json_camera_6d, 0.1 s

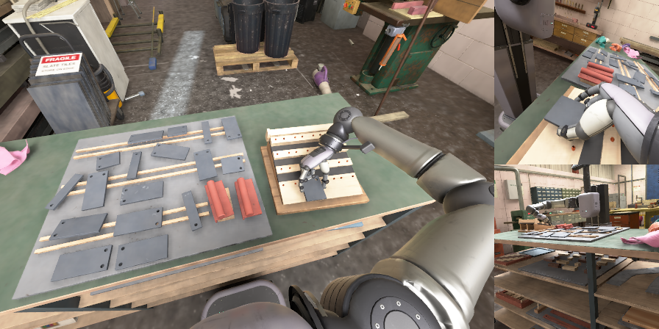R 186 64 536, 8 94 34, -99 12 -11, 36, tips 11 6 104, 12 70 105, 5 38 53, -9 36 47. Base. Head -14 53. Camera 1346, 0 -61 -80
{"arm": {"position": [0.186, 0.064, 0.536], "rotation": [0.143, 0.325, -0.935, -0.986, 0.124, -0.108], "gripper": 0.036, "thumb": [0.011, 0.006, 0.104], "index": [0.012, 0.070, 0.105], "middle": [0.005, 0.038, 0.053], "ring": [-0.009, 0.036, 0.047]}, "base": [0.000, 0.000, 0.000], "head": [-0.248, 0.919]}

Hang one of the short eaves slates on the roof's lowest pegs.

{"arm": {"position": [0.186, 0.067, 0.542], "rotation": [0.143, 0.326, -0.934, -0.986, 0.124, -0.108], "gripper": 0.021, "thumb": [0.012, 0.027, 0.102], "index": [0.015, 0.049, 0.102], "middle": [0.005, 0.038, 0.053], "ring": [-0.009, 0.036, 0.047]}, "base": [0.000, 0.000, 0.000], "head": [-0.247, 0.919]}
